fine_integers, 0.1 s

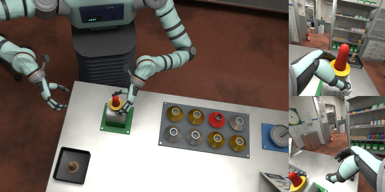R 495 -178 1093, 16 79 -60, 98 -20 0, 48, tips 12 9 104, 18 69 105, 3 70 105. L 487 13 969, 8 -81 -58, -99 -11 1, 70, tips 13 2 104, 17 -80 106, 3 -80 105. Camera 1024 -19 2186, -41 12 -90, 15 99 5
49477,-17802,109305,-18546,-15123,-9312,4831,1243,869,10403,1822,6934,10503,303,6985,10483,48716,1302,96925,17536,-15704,8887,6982,1291,235,10438,1738,-7977,10555,315,-8038,10544

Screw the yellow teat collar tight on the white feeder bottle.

49509,-17845,109311,-18541,-15117,-9319,4845,1229,882,10404,1818,6953,10504,307,6991,10479,48990,1219,97132,21269,-12104,10951,7004,1299,238,10437,1736,-7962,10554,319,-8013,10545
